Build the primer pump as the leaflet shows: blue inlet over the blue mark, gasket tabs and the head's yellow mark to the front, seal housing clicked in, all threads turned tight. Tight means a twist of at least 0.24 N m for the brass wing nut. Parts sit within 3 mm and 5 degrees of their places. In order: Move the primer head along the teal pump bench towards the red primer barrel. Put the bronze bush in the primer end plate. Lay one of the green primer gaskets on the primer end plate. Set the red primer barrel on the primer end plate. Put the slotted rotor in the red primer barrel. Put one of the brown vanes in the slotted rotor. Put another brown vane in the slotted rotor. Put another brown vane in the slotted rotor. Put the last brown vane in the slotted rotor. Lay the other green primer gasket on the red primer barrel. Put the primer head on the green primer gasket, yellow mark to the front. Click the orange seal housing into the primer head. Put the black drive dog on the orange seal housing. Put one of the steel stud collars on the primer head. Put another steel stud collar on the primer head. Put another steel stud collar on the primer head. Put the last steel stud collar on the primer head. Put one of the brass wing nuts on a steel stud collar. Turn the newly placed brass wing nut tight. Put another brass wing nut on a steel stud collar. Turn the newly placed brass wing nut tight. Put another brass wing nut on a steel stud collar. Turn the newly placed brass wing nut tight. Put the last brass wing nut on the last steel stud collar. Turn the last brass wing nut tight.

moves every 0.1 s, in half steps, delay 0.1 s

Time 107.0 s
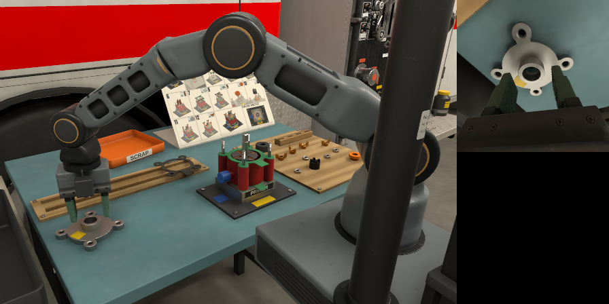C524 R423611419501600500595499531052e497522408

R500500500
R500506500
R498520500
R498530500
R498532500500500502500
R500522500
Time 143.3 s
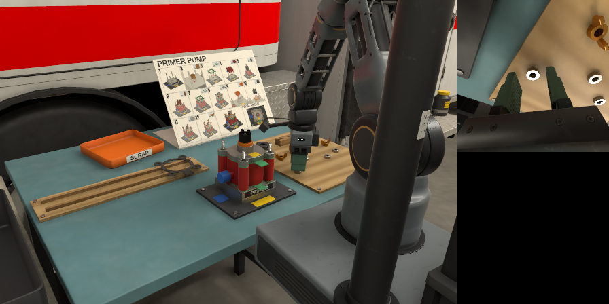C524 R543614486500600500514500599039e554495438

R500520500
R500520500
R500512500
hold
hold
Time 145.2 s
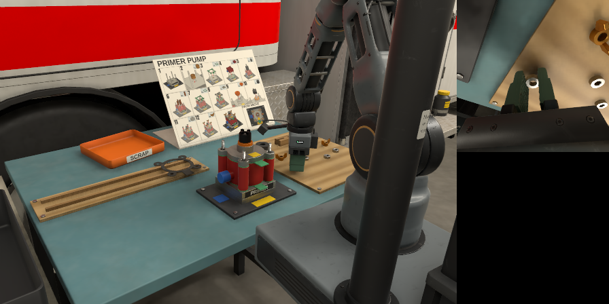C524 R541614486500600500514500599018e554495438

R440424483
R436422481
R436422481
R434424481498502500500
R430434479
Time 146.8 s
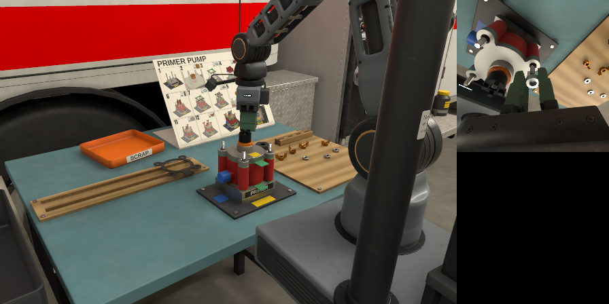C524 R507583475500600500515500599018e549487418

R500516500
R500518500
R500522500
R500524500
R500524500
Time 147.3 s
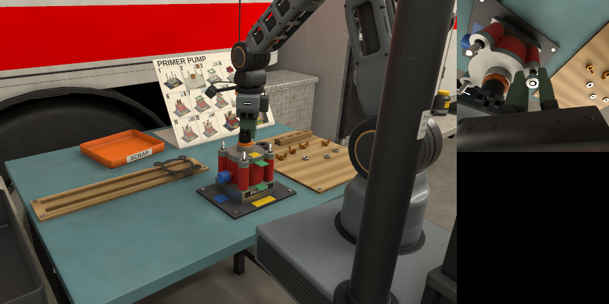C524 R507588475500600500515500599018e548488420

R500514500
R500506500
hold
hold
R500500500500500500514
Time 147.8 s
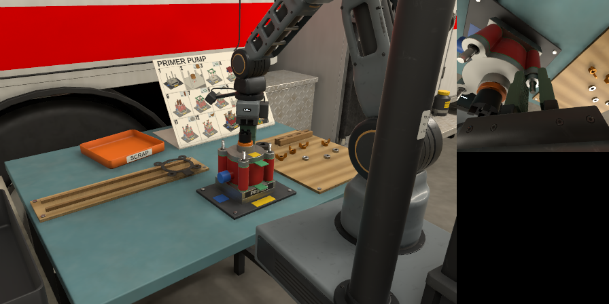C524 R507591475500600500515500599018e546489422

hold
hold
hold
hold
hold
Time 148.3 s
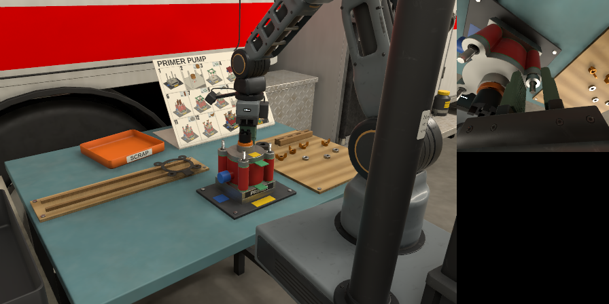C524 R507591475500600500515500599030e547489422

hold
hold
R500486500
R500462500
R515454511
R538470529
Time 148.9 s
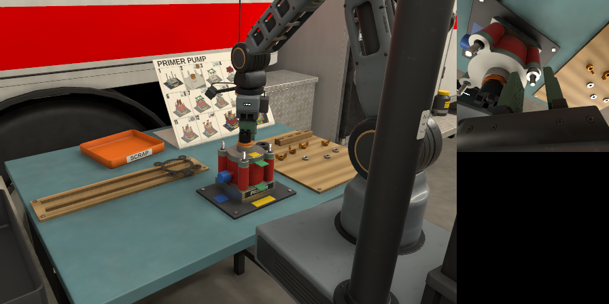C524 R507586475500600500515500599032e548488420

R560498543
R570522551
R572540554
R572550554
R570552553
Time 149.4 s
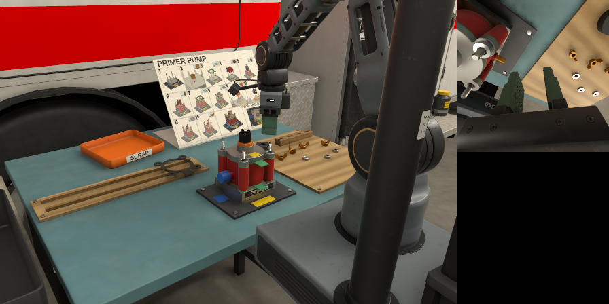C524 R524590487500600499515501599032e551489424

R570554551
R570554551
R570556551
R568554551
R566554549
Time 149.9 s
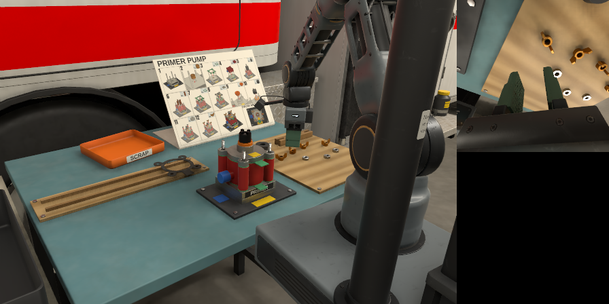C524 R542604500500600499515501599032e554495439

R555548540
R538540527
R519524515
R509510507
R502502502
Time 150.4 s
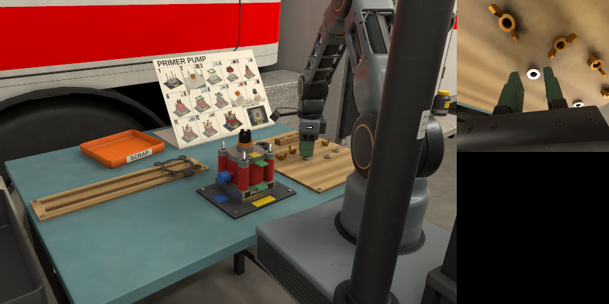C524 R553614508500600499515501599032e559503450

hold
hold
hold
R498510500502498500500
R498518500
R500522500
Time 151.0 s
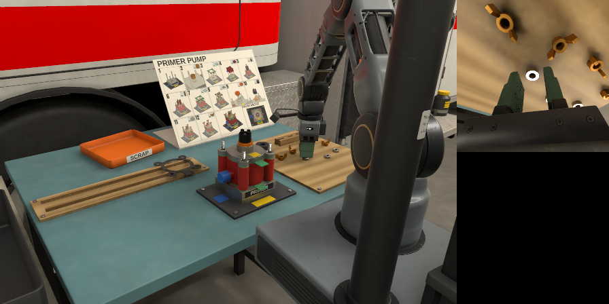C524 R553615508500600500514500599032e558503450

R500518500
R500512500
hold
R500500500
hold
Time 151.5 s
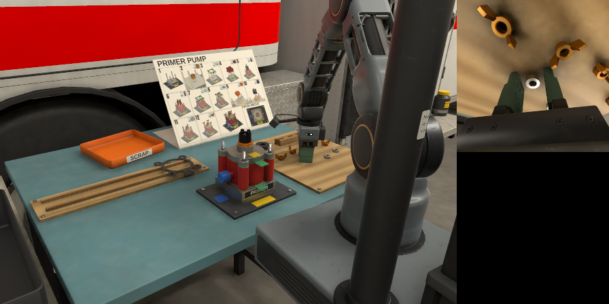C524 R553618508500600500514500599032e558505452

R500500500500500500468
R500500500
hold
hold
hold
hold
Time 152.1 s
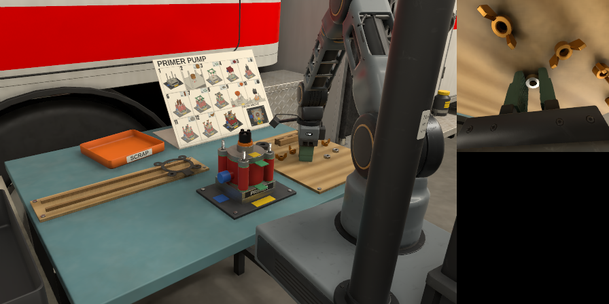C524 R553618508500600500514500599019e558505452

hold
R500496500
R498488498
R493464491
R484442479
R467430460
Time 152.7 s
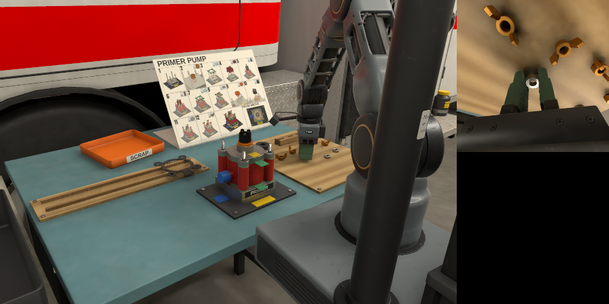C524 R552615508500600500514500599018e558503450

R451434442
R442438428
R440440424498500500500
R440442424
R438442425
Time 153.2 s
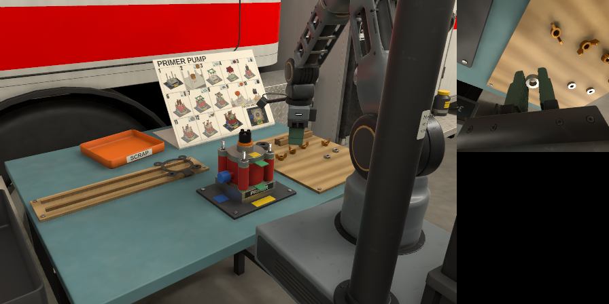C524 R540598493500600501514499599018e555491431

R438442423
R438442423
R438444423
R436446423
R433456419
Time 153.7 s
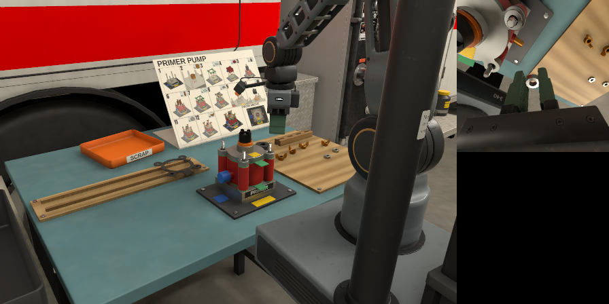C524 R524583473500600501514499599018e557485411

R431470415
R433494417
R438516423
R454532445
R471536468
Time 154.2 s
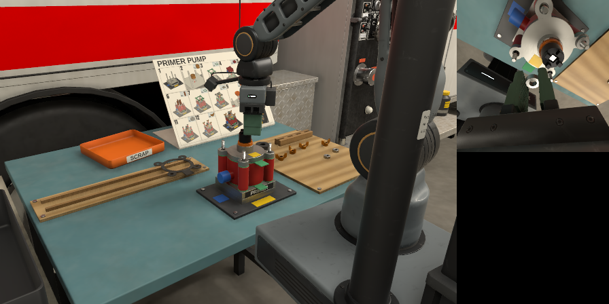C524 R507578452501600501514499599018e559483402

R489524487
hold
R500500498
hold
R498502500
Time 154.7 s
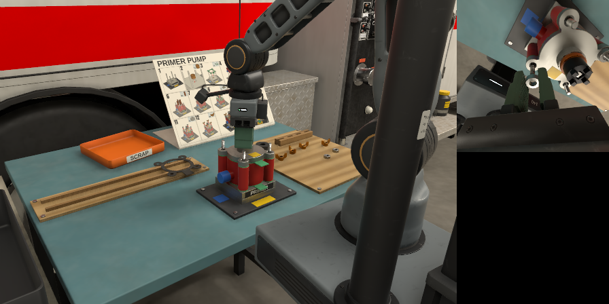C524 R503583447500600500514500599018e557484404

R500508500
R500514500
R500516500498502500500
R500516500
R500518502500500500500
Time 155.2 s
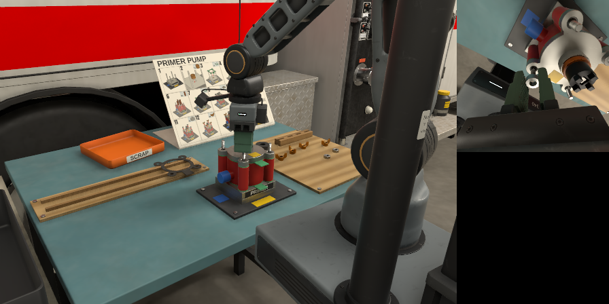C524 R503585447500600500515500599018e556484405

R500522500
R500524500
R500524500
R500514500
hold
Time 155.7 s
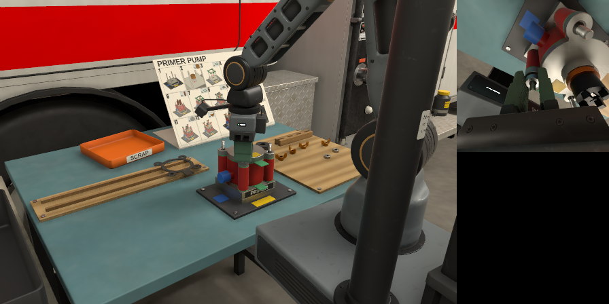C524 R503591447500600500515500599018e552485407

hold
R500502500500500500514
hold
hold
hold
hold
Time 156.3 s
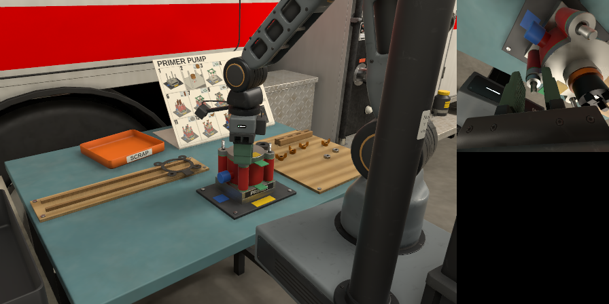C524 R503591447500600500515500599031e552485408

hold
R500494504
R500486504
R500474504
R502464502
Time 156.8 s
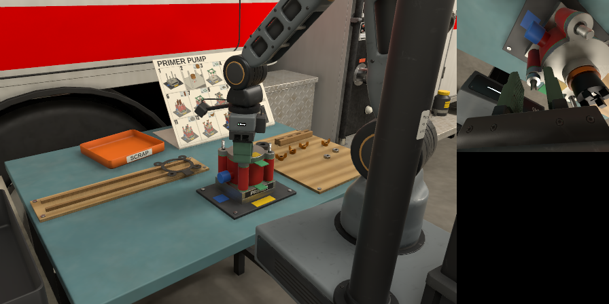C524 R503590447500600500515500599032e553485407

R507452508
R520436521
R541442539
R561470559
R572504571
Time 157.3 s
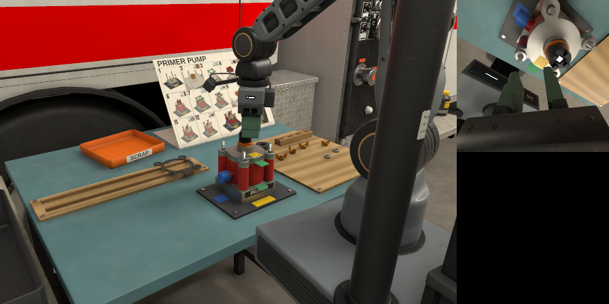C524 R509577453500600500515500599032e560483402

R574526574
R574540572
R574548570
R572550571
R572550571
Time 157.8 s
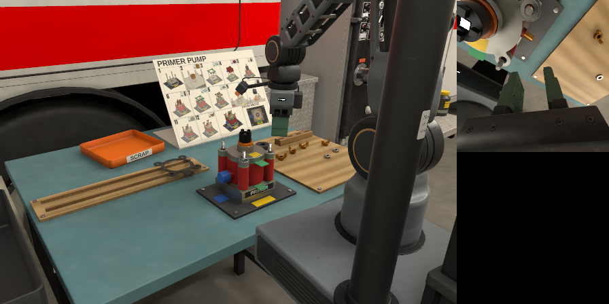C524 R528585471500600499515501599032e558484409

R572552569
R572552569
R572552569
R572550569
R572552569
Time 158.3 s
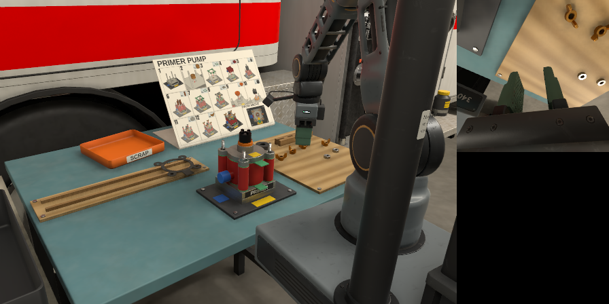C524 R547597489500600499515501599032e558489427

R572552569
R572552569
R569550567
R559544558
R543534543
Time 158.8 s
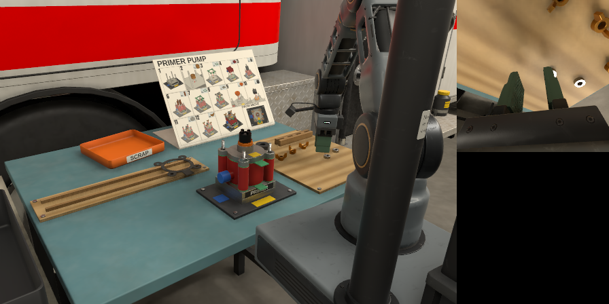C524 R565610507500600499515501599032e564499446

R526520526
R511510511
hold
R500500500
hold
R500504500
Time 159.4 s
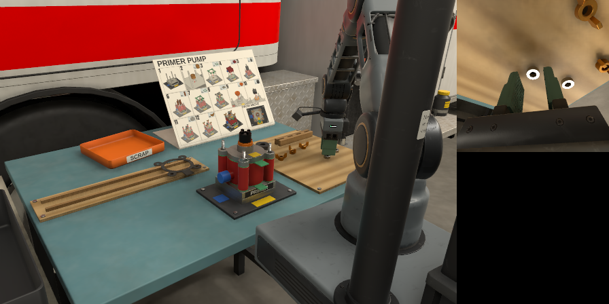C524 R570614511500600500515500599032e566504451

R500514500
R498522500
R498522500
R500514500
R500506500
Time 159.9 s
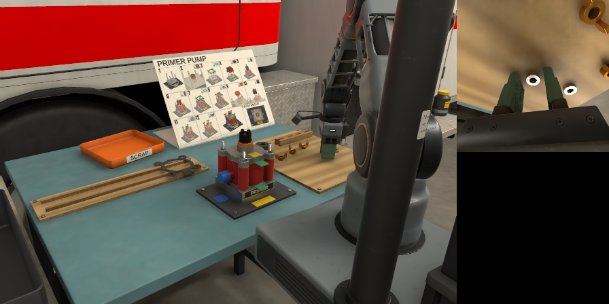C524 R569617511500600499515501599032e566506453

hold
hold
hold
R500500500502500500468
hold
hold
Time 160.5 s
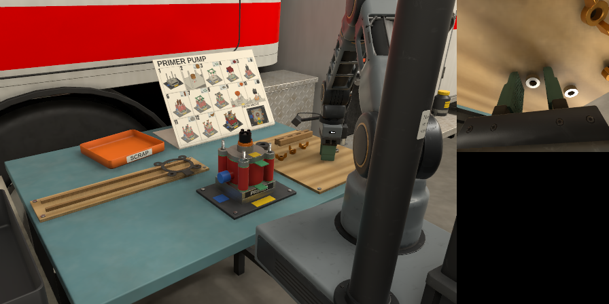C524 R569618511500600500515500599032e566506454

hold
hold
hold
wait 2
R500498500
R500494500
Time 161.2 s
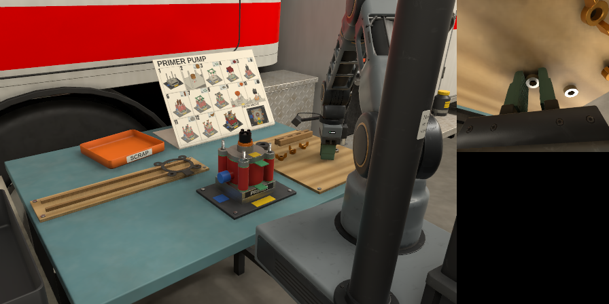C524 R569618511500600500515500599019e566506454

R493482491
R478464476
R461452459
R445450442
R435452433498500500500
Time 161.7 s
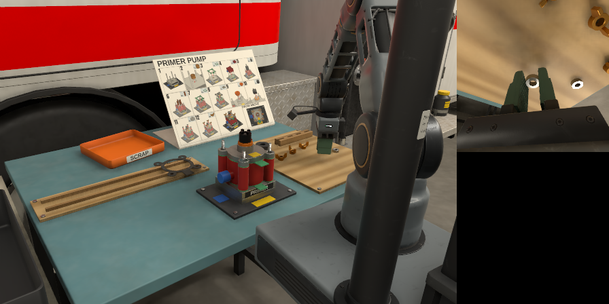C524 R564610505500600501515499599019e564501448

R430452429
R430452427
R432454427
R432452429
R430452429
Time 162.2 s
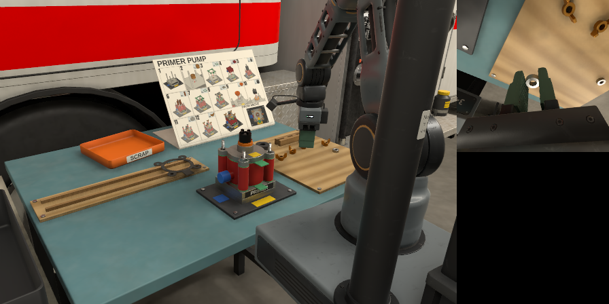C524 R546598487501600501515499599019e558490429

R430452427
R430454427
R430458427
R430464427
R439472437
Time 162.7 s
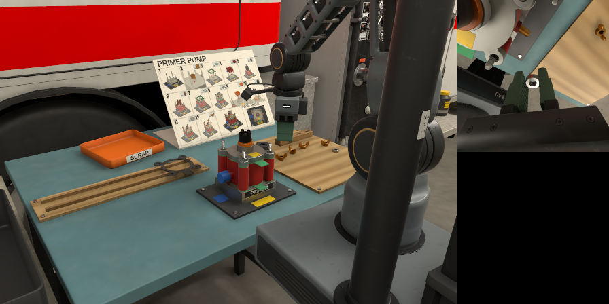C524 R528586468501600501515499599019e558484410

R454482451
R472490472
R487496489
hold
hold
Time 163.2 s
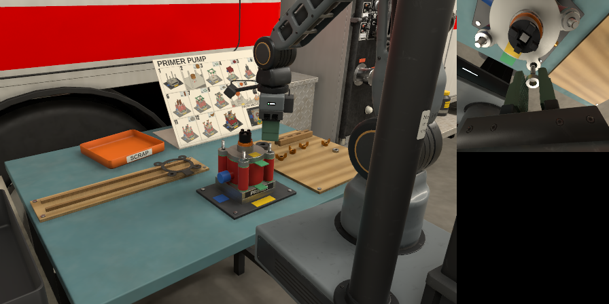C524 R519583459500600500515500599019e560483403

R500508500
R498516500
R498518500
R500516500
R500518500
R500522500
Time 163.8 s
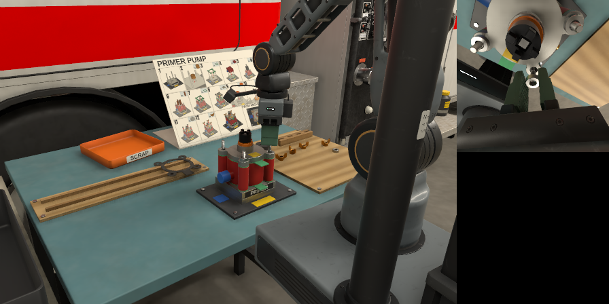C524 R519586459500600500515500599019e559484405

R500524500
R500522500
R500514500
hold
hold
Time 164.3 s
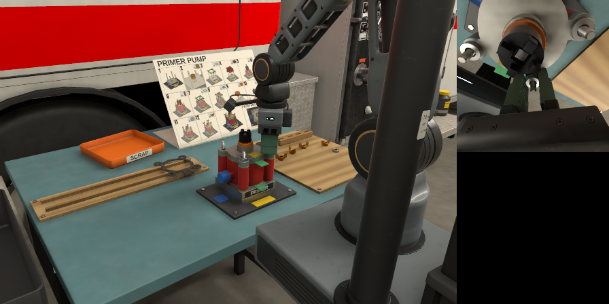C524 R519591459500600500515500599019e556484408

R500502500500500500513
hold
hold
hold
R500496500
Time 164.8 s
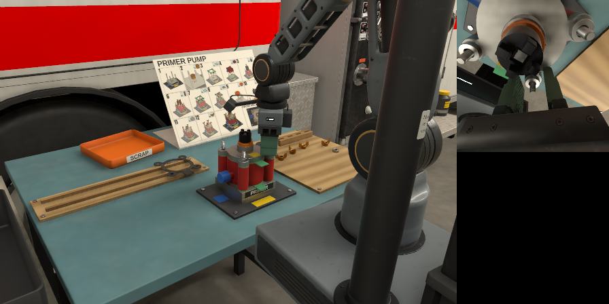C524 R519591459500600500515500599032e556484408

R500476500
R504454504
R524458524
R546480551
R562508569
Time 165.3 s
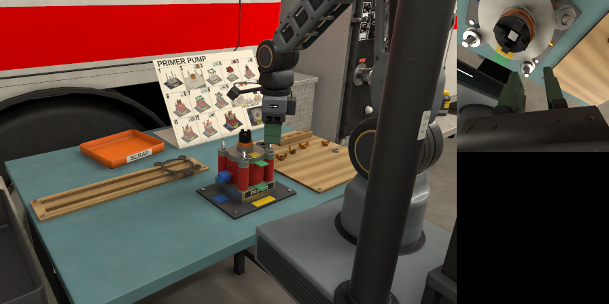C524 R522584462500600500515499599032e559484405

R568524575
R572536575
R570540575
R570540577
R570540577
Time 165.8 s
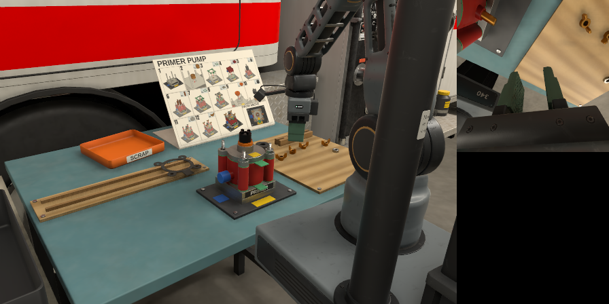C524 R540591481500600500515500599032e558486418

R570540577
R570542575
R570542575
R570540575
R570540577
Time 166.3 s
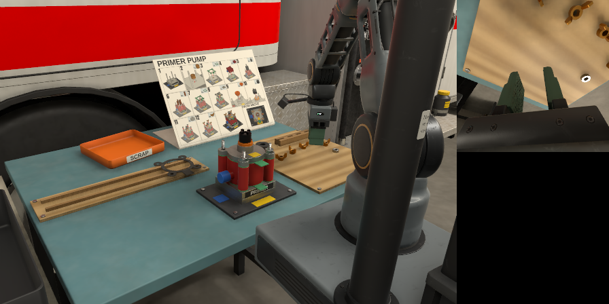C524 R558602501500600500515500599032e561494437

R570542577
R568540575
R566538569
R550530554
R535522537
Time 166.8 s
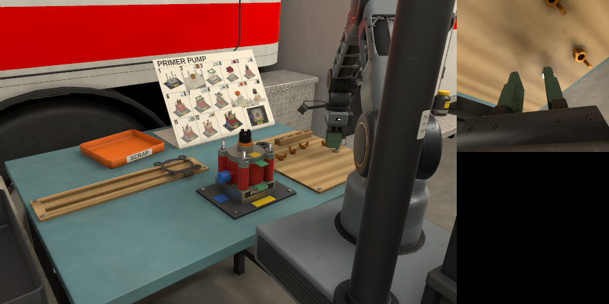C524 R576612520500600500515500599032e569507454

R518510521
hold
hold
hold
hold
